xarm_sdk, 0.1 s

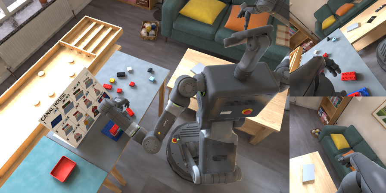R 452 -182 422, 0 0 -100, 100 0 0, 96, tips 15 -12 123, 21 106 124, 4 106 125, -13 107 122, -28 104 102. L 82 558 119, -3 -4 -100, -88 47 1, 43, tips 14 -17 124, 24 -76 125, 6 -76 125, -10 -40 66, -22 -39 60. Base. Camera -509 416 1207, 53 1 -85, -5 -100 -4
right.set_servo_cartesian([451.6, -182.0, 421.9, 179.9, -0.2, 90.0])
right.set_gripper_position(850)
right.move_thumb(14.9, -12.0, 123.1)
right.move_index(21.1, 105.6, 124.2)
right.move_middle(3.9, 106.3, 125.3)
right.move_ring(-12.5, 106.7, 121.6)
right.move_little(-28.1, 104.4, 102.2)
left.set_servo_cartesian([82.5, 558.4, 118.8, 179.7, -2.5, -118.3])
left.set_gripper_position(383)
left.move_thumb(14.4, -17.3, 124.1)
left.move_index(23.7, -75.6, 125.2)
left.move_middle(6.1, -75.5, 125.5)
left.move_ring(-9.8, -40.3, 65.7)
left.move_little(-21.6, -38.9, 59.7)
base.move(0.0, 0.0, 0.0)

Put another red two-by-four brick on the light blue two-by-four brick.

right.set_servo_cartesian([451.6, -181.9, 421.9, 179.9, -0.2, 90.0])
left.set_servo_cartesian([103.9, 545.4, 117.7, 179.9, -1.1, -133.3])
left.move_thumb(14.5, -17.4, 124.1)
left.move_index(23.7, -75.4, 125.2)
left.move_middle(6.1, -76.3, 125.5)
left.move_ring(-9.9, -40.4, 65.4)
left.move_little(-21.4, -38.9, 59.8)
